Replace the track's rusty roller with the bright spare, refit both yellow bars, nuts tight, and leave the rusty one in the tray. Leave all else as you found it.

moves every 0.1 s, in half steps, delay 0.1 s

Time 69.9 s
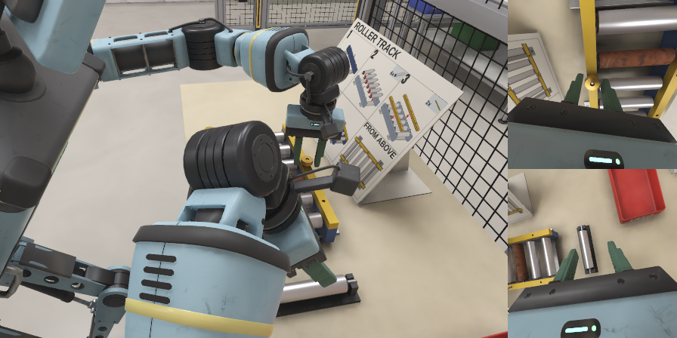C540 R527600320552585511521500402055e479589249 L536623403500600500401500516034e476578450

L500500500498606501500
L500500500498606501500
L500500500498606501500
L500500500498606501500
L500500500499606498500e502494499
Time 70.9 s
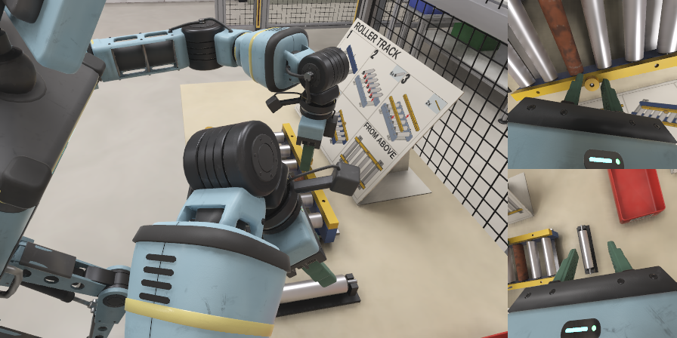C540 R527600320552585511521500402055e479590249 L535623403500600500525500597034e476578450

hold
hold
hold
L501500502500492500500
L501500502500456500500
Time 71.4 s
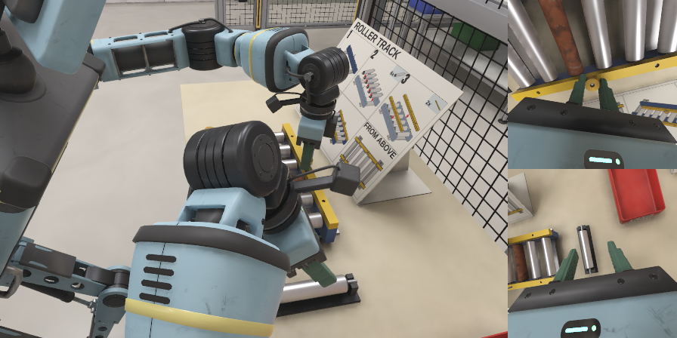C540 R527600320552585511521500402055e479590249 L535623403500600500525500597024e476578450

L501500502500416500500
L501500502502398499500
L501500502502394499500
L501498502502394499500
L501498502503394501500
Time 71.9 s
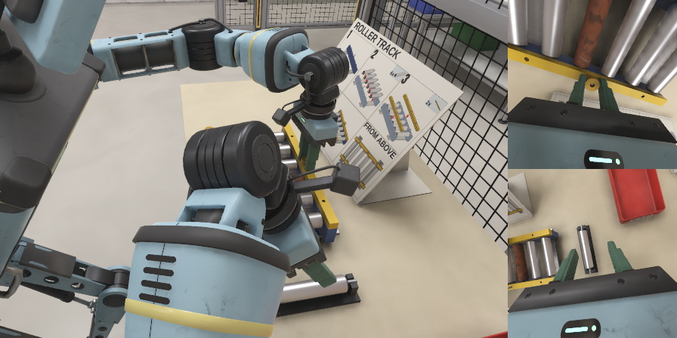C540 R527600320552585511521500402055e479590249 L535623402500600500457500590024e476579450

L501498502503394501500
L501498502503392501500
L501498502502392499500e500490500
L501498504503394501500
L499498504503394501500
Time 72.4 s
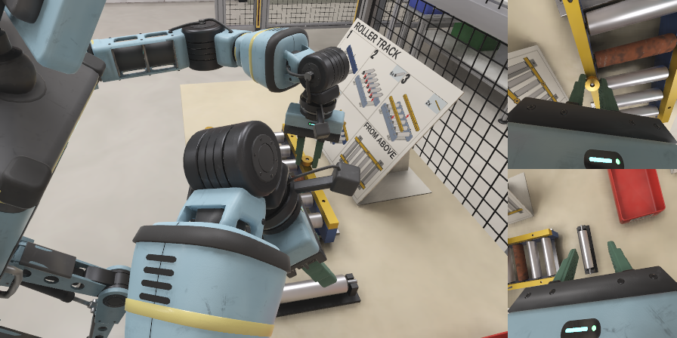C540 R527600320552585511521500402055e479589249 L536623402500600499401500514024e476578450

L499498503503394501500
L499498503503394501500
L499498503503394501500
L499498503503392501500
L499498503503392501500
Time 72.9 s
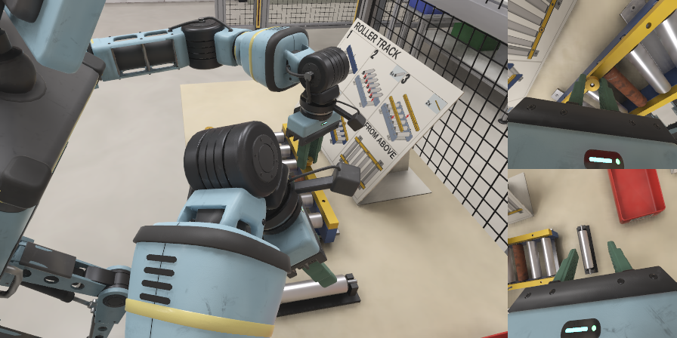C540 R527600320552585511521500402055e479589249 L536623402500600499433500426024e476578450

L499496503503394501500
L499496503503394501500
L499494503503394501500
L499494503502394499500
L499492503502394499500
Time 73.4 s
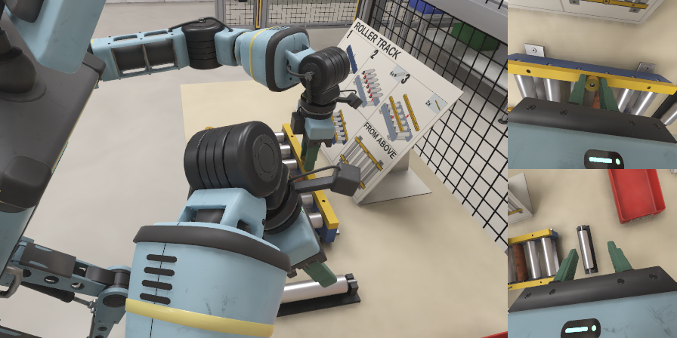C540 R527600320552585511521500402055e479589249 L536623402500600499524500403024e476578450

L499492503503400501500
L500498500503438501500
L500500500500478500500
L500500500500496500500
hold
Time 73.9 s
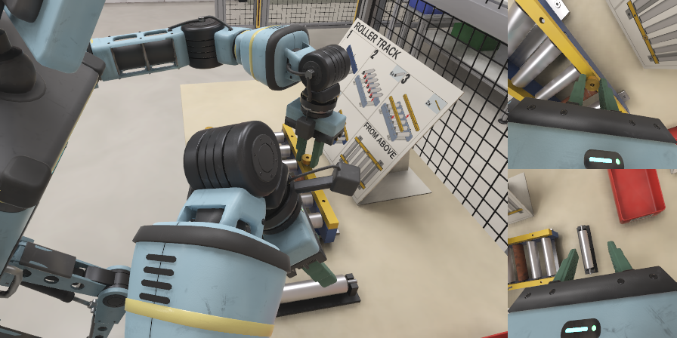C540 R527600320552585511521500402055e479589249 L536622403500600500579500439024e476577450

L498498501
L498490501500502500500
L497480503500504500500
L490470514500510500500
L478468530500516500500e487478531
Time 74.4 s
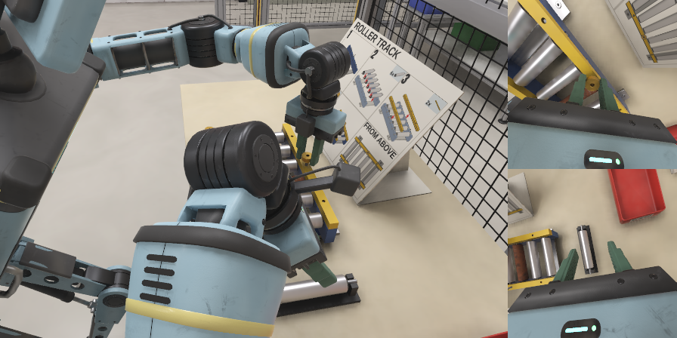C540 R527600320552585511521500402055e479589249 L535620403500600500579500438024e476576450

L463474550500526500500
L451484568500532500500
L442492580498536501500
L435498586499538503500
L433500587501538502500
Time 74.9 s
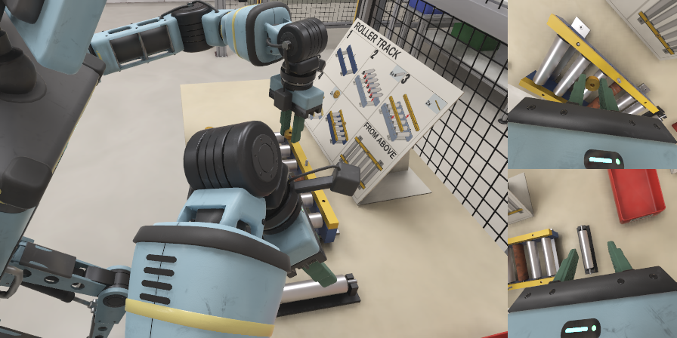C540 R527600320552585511521500402055e479590249 L525615417501600500562499421024e468574466

L435498586501536502500
L435500586501536502500
L435500586500538500500
L437502585498538501500
L440508580499536503500e421506555
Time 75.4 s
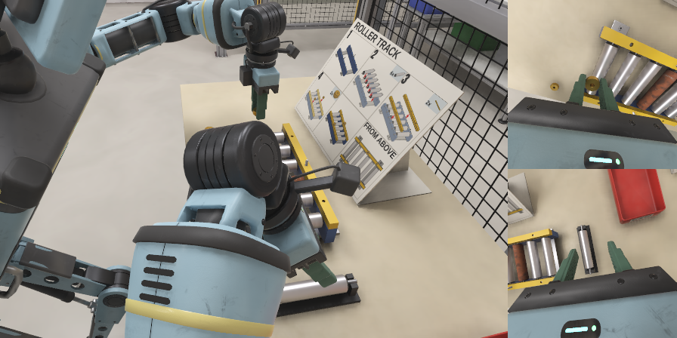C540 R527600320552585511521500402055e479590249 L507615440501600500531500405024e449577487

L451528564501536502500
L466548545500536500500
L481574525500536500500
L493588511500534500500
L499582503500528500500
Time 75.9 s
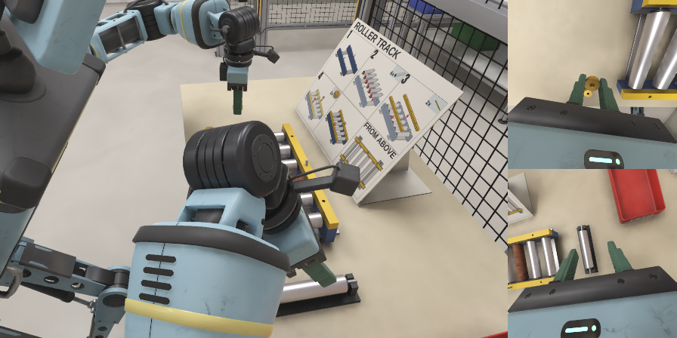C540 R527600320552585511521500402055e479590249 L495625455500600500497500400024e433581497

L500566500500520500500
L500542500500510500500
L500524500
L500510500
hold
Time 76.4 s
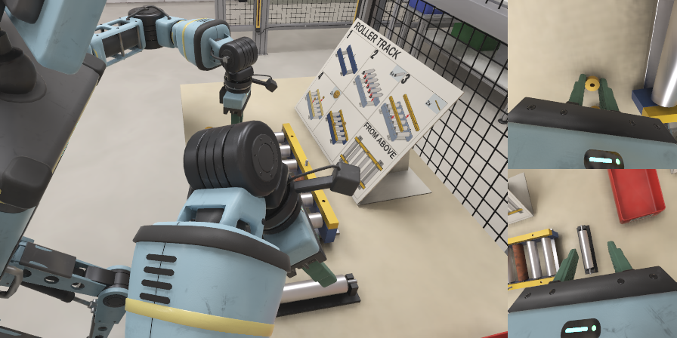C540 R527600320552585511521500402055e479590249 L495640455500600500482500402024e432587498

hold
L500500500500500500521
hold
hold
hold
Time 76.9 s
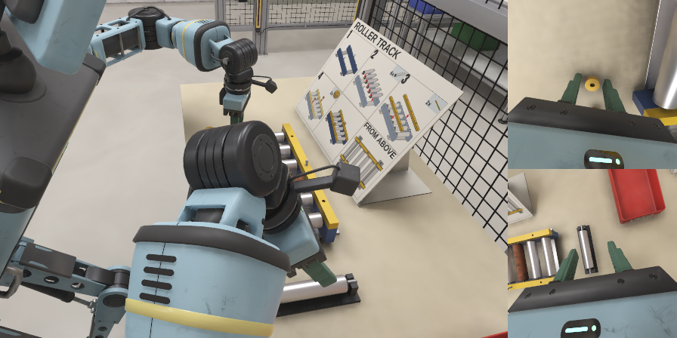C540 R527600320552585511521500402055e479590249 L495641455500600500482500402045e432587498

hold
hold
L500484500497502499500
L502464499497506497500e493482504
L502444499494514494500
L501430497491520490500
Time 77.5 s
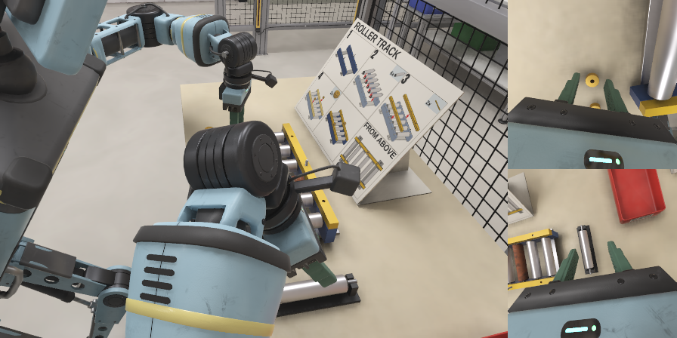C540 R527600320552585511521500402055e480590249 L495636455502600499478499402045e431585498

L503422495488526489500
L504422492486530488500
L505434482485532486500
L504448465484532484500
L503468442485532486500
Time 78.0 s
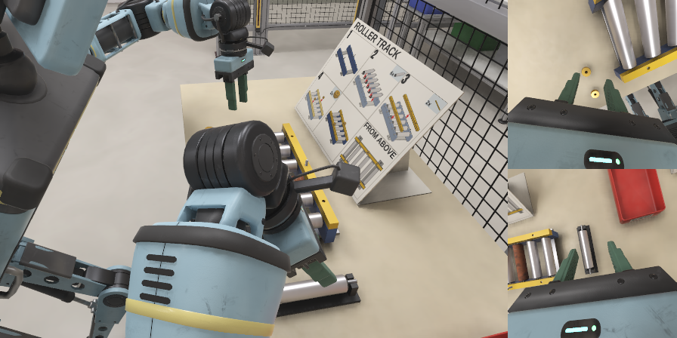C540 R527600320552585511521500402055e480590249 L496617452512598485453492412045e427581500

L504484427485530486500e510496497
L503496417485530486500
L502498413484532484500
L501500411483532487500
L502498413483532487500
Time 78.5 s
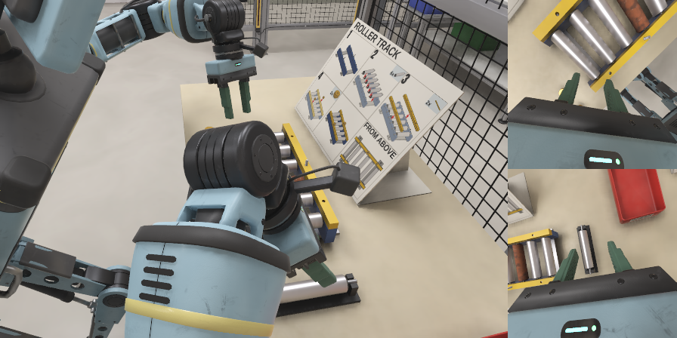C540 R527600320552585511521500402055e479589249 L497613431518593468428490431045e431581498

L502498413482532485500
L500496414484532484500e531504484
L500498414485530486500
L500498414485530486500
L500502420483530487500
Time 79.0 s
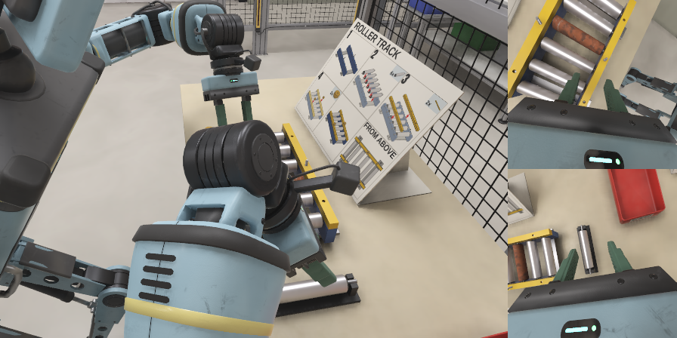C540 R527600320552585511521500402055e479589249 L497612408518585450410493456045e440583493

L501506430485530486500
L501512449487524487500
L500516466489518491500
L500512485494510496500
L499504496
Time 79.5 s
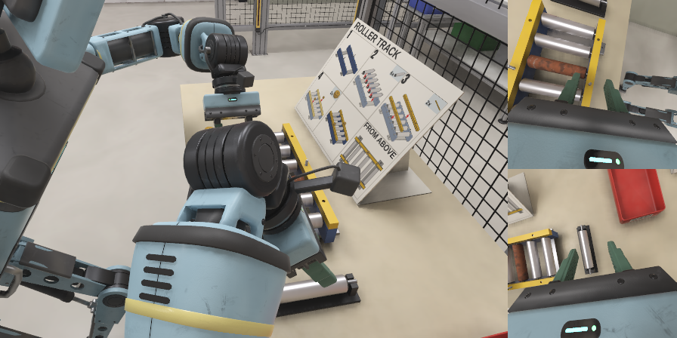C540 R527600320552585511521500402055e479589249 L498615393514577438403500478045e447589489

hold
hold
L501514502500500500496
L503530501500500500491
L500540500e495512504
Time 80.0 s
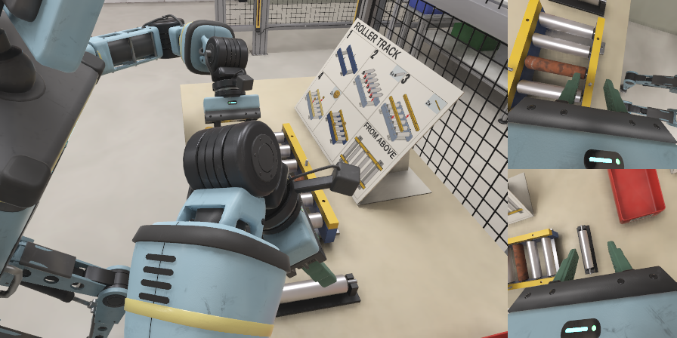C540 R527600320552585511521500402055e479589249 L498617393514577438402500478037e447590489

L500540500e495508504
L500532500
L500522500
L500512500
hold
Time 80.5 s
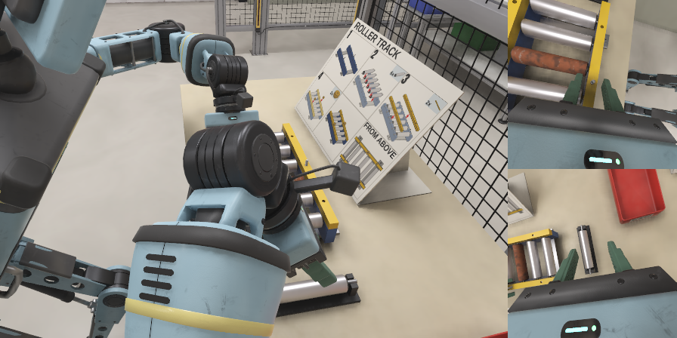C540 R527600320552585511521500402055e479590249 L498626393514577438402500478036e446593489

hold
L500500500500500500474
hold
hold
hold
hold
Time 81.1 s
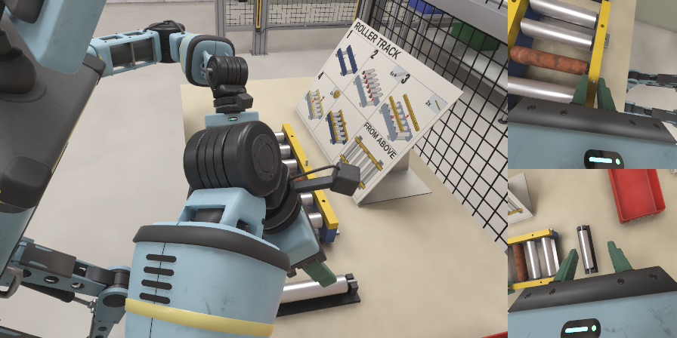C540 R527600320552585511521500402055e479590249 L498626393514577438402500478018e446593489

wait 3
L500488500
L501476502
L501464502500498500500
L499456504
L500454519500494500500
L502460539500488500500
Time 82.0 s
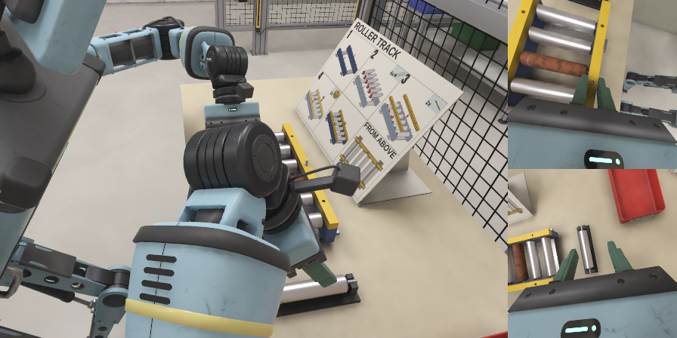C540 R527600320552585511521500402055e479590249 L498619393514577438403500477018e447590489

L501472567500482500500
L503484587500480500500
L503494600500478500500
L502498604500476500500
L501500607500476500500e412490534
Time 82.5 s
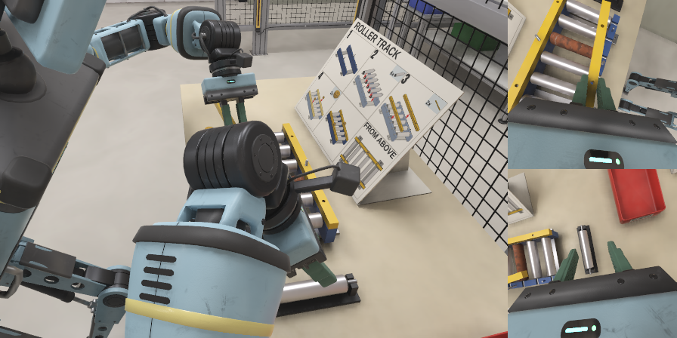C540 R527600320552585511521500402055e479590249 L498613412525577441408500462018e432587497

L501500609500476500500e416486527
L503498608500476500500e421486521
L503500608500478500500
L503500608500478500500
L501500609500476500500
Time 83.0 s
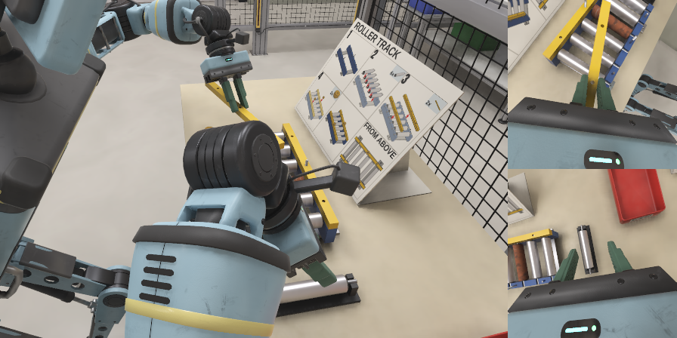C540 R527600320552585511521500402055e479590249 L498612441537577447418500443018e411584504

L501500609500476500500
L501500609500476500500
L502506604501476502500
L501514596502476499500
L501534575502476499500
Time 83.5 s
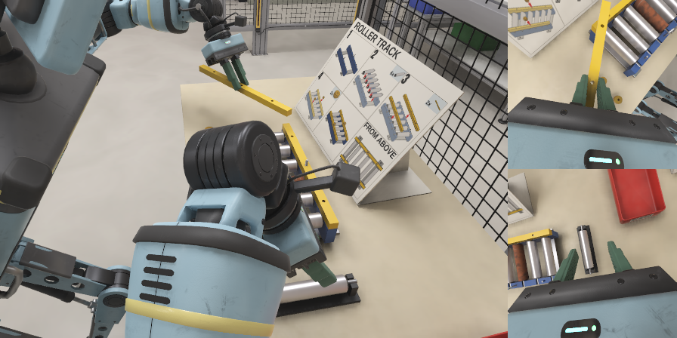C540 R527600320552585511521500402055e479590249 L497613471547577456433500426018e397583505

L502556552500476500500
L502576527500478500500
L502588512500480500500
L501578502500484500500
L500560500500488500500
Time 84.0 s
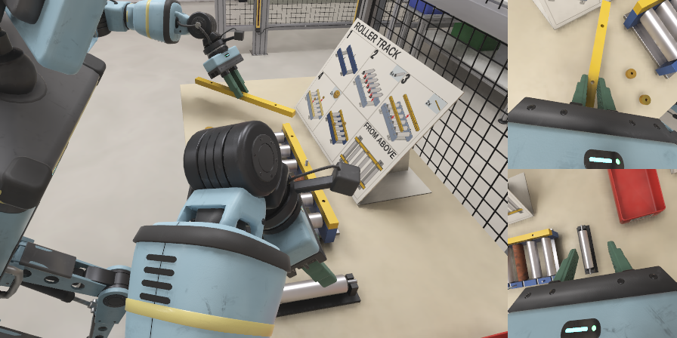C540 R527600320552585511521500402055e479590249 L498629483555577468449500414018e391582505

L500536500
L499520498
L500508500
hold
hold
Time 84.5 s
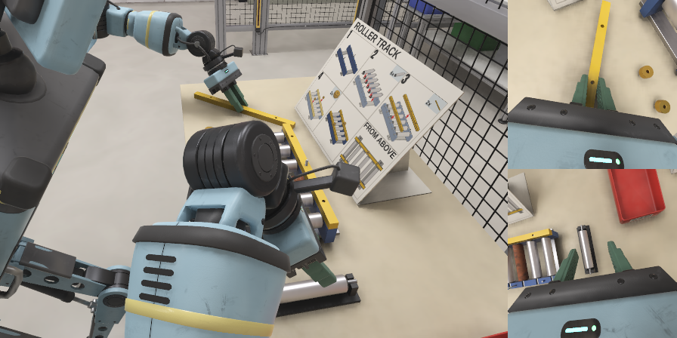C540 R527600320552585511521500402055e479590249 L498638483557577471454501411018e392583505

L500506500501500502527
hold
L500504500
hold
hold
